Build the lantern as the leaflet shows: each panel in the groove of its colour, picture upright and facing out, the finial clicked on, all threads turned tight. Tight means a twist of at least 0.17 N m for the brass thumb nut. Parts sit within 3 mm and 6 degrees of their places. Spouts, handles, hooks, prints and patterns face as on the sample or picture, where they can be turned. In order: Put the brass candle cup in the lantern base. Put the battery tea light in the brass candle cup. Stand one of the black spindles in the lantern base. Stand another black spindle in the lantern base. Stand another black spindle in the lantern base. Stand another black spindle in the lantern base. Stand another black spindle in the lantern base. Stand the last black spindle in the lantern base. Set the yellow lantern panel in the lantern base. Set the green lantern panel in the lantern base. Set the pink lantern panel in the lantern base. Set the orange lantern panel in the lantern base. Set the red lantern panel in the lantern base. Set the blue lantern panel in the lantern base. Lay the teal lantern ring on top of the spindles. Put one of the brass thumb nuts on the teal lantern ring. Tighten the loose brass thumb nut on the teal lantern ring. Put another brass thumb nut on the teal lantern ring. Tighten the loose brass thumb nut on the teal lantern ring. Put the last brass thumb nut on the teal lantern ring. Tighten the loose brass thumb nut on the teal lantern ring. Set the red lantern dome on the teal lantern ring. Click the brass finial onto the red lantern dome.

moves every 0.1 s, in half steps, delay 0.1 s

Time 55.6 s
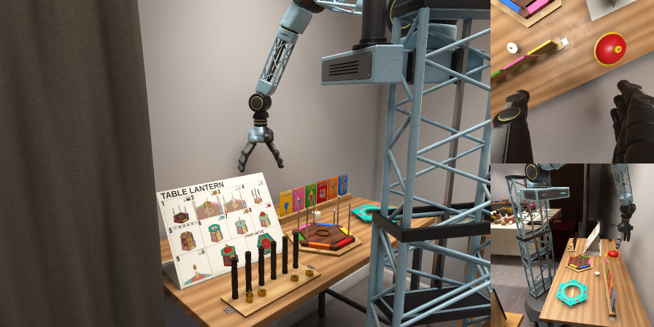C513 R514590627500600500401500484152t500408676i530590678m500590678r470590678e563419599

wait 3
Re502500498
R500498500
Re504502497
hold
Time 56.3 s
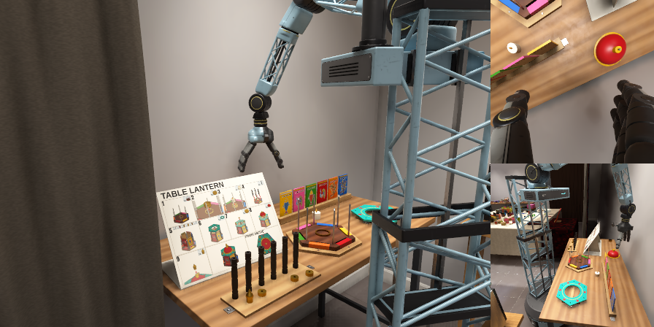C513 R514590627500600500401500484152t500408676i530590678m500590678r470590678e563419599

Re506504497
Re508502497
Re509506495
Re509504495
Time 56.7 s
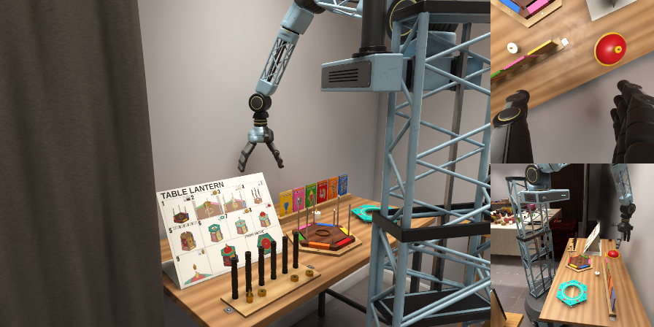C513 R514590627500600500401500484152t500408676i530590678m500590678r470590678e564420598

R500498500e511506493
Re513506494
Re513508494
Re513508492
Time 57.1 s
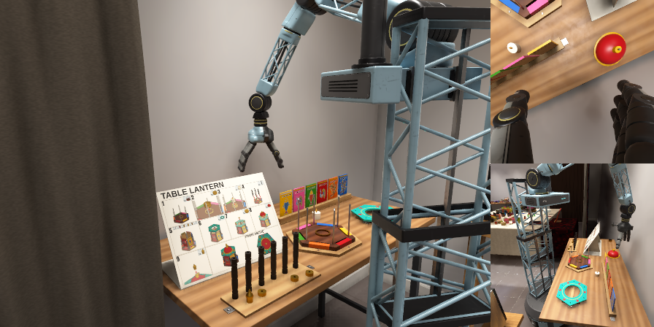C513 R514590627500600500401500484152t500408676i530590678m500590678r470590678e566421597

Re513510492
Re513510490
Re513510490
Re515512490
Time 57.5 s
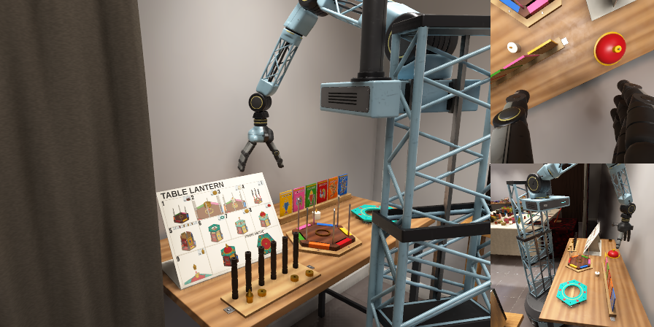C513 R514590627500600500401500484152t500408676i530590678m500590678r470590678e568423595

Re515512490
Re515512490
Re515512490
Re515512490
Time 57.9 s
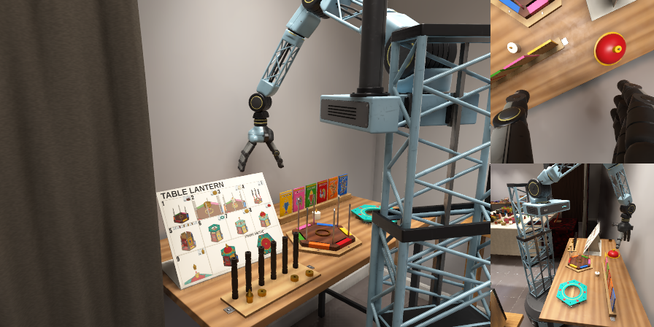C513 R514590628500600500401500484152t500408676i530590678m500590678r470590678e571425593

Re514514488
Re516514486
Re516516486
Re518516486
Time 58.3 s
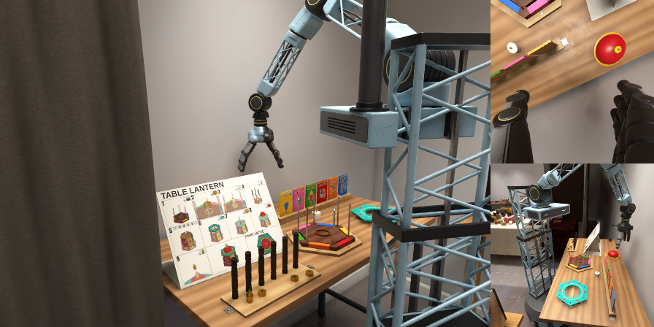C513 R514590627500600500401500484152t500408676i530590678m500590678r470590678e574428591

Re518518486
Re518518486
Re516518486
Re514518486
